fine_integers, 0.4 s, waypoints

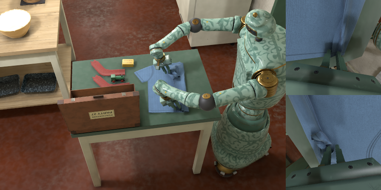R 569 -145 36, -37 -1 -93, 93 1 -37, 15. L 522 149 29, -50 -1 -87, -87 -1 50, 18. Base. Camera 687 1314 1542, 2 -64 -77, -100 -1 -2
56936,-14489,3622,-20062,-20213,3972,1502,52197,14879,2889,19382,-19158,-5087,1821,0,0,0

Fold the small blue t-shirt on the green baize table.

58624,-14485,3696,-20751,-20906,2821,1802,54031,14968,3032,20289,-20119,-3745,1820,3,-6,3
